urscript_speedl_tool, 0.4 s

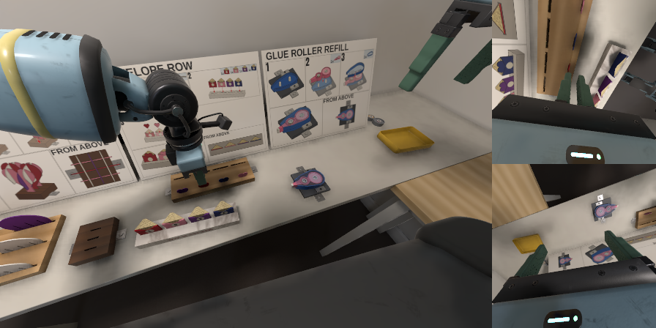R 327 123 287, 0 100 0, -97 0 -23, 110. L -115 345 238, 2 100 -4, 31 -5 -95, 12. Base. Camera 1225, 0 77 63, 100 0 0

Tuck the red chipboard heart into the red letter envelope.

speedl(in_tool([0.000, 0.000, 0.000, 0.00, 0.00, 0.00]), a=5) # right
rq_move(0) # right
speedl(in_tool([-0.004, -0.020, 0.050, 0.08, 0.01, 0.01]), a=5) # left
rq_move(227) # left
set_base([0.000, 0.000, 0.000])
